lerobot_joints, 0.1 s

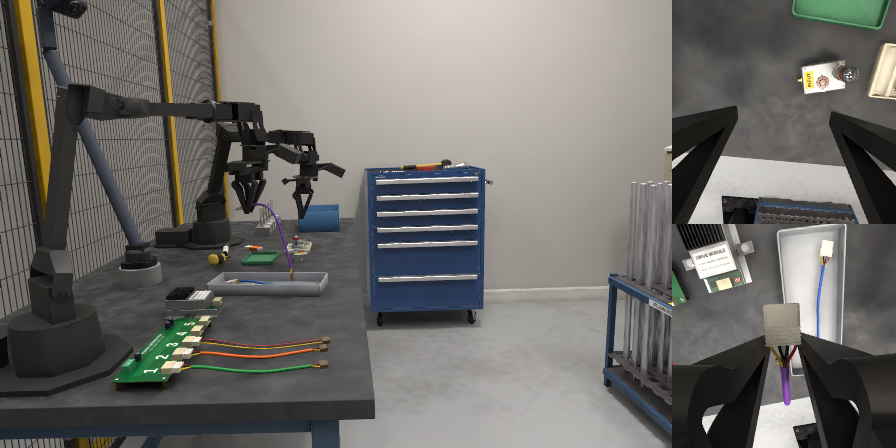R joints 50 12 78 3 91 60, 319 -143 1023, -6 1 -100, 18 98 0, 19. L joints 42 27 66 3 88 44, 412 138 967, -6 -2 -100, -3 100 -2, 66. Camera 530 -1205 1161, -2 99 -17, 100 2 -4
{"right_j1.pos": 50.1, "right_j2.pos": 12.3, "right_j3.pos": 78.1, "right_j4.pos": 3.0, "right_j5.pos": 91.0, "right_j6.pos": 60.2, "right_grip.pos": 28, "left_j1.pos": 42.1, "left_j2.pos": 27.2, "left_j3.pos": 66.1, "left_j4.pos": 3.1, "left_j5.pos": 88.3, "left_j6.pos": 43.8, "left_grip.pos": 100}

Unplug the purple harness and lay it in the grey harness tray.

{"right_j1.pos": 51.9, "right_j2.pos": 15.3, "right_j3.pos": 77.9, "right_j4.pos": 3.1, "right_j5.pos": 87.7, "right_j6.pos": 61.8, "right_grip.pos": 21, "left_j1.pos": 42.1, "left_j2.pos": 27.2, "left_j3.pos": 66.1, "left_j4.pos": 3.1, "left_j5.pos": 88.3, "left_j6.pos": 43.8, "left_grip.pos": 100}
